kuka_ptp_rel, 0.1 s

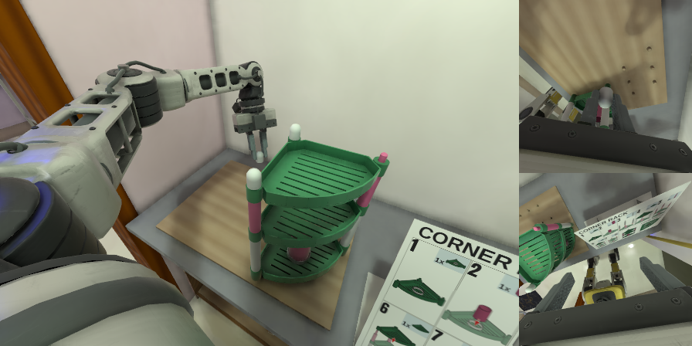R joints 150 22 -120 83 -36 97 -130, 389 -106 507, 0 0 -100, 0 -100 0, 110. L joints 90 54 -96 59 -69 93 -113, 497 386 201, -15 -31 -94, 89 -46 0, 22. Torso joints 467. Base. Head 40 39. Camera 105 55 551, 59 50 -64, 64 -76 0

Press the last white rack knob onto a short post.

L: PTP_REL {A1 2.21, A2 -1.76, A3 -0.84, A4 0.41, A5 0.95, A6 0.53, A7 2.94}
L: GRIP(0.0)
